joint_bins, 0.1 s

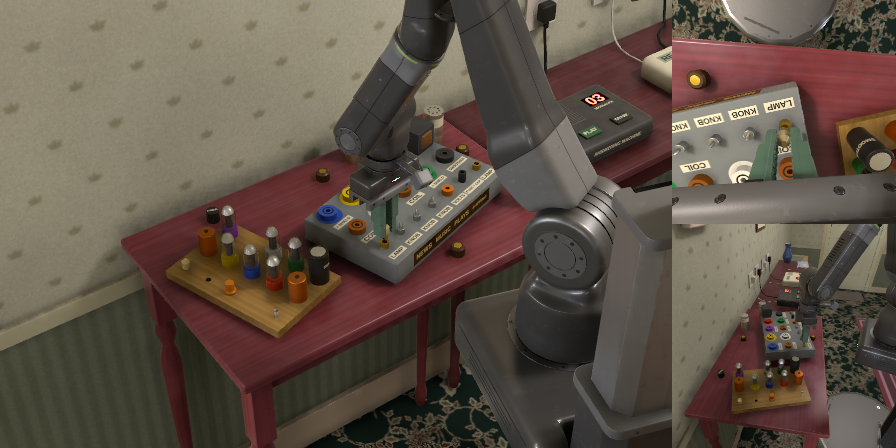R joints -39 36 115 0 29 -167, 369 170 889, 0 0 -100, -45 89 0, 13. Torso joints 494. Camera -954 607 2025, 75 -20 -63, -28 -96 -3

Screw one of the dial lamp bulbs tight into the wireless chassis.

128 128 128 128 127 128 16 128
